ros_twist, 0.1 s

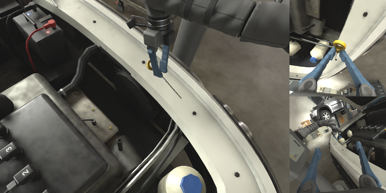R 364 -245 1139, 26 96 -12, 93 -28 -22, 124. L 462 260 950, 2 30 -95, -95 -30 -12, 13. Camera 765 539 1481, -33 -37 -87, -82 56 7

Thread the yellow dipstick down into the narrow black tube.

right_twist: {linear: {x: 0.000, y: 0.000, z: 0.000}, angular: {x: 0.00, y: 0.00, z: 0.00}}
right_gripper: {position: 0.124}
left_twist: {linear: {x: 0.102, y: 0.051, z: 0.012}, angular: {x: -0.62, y: -0.37, z: 0.22}}
left_gripper: {position: 0.000}
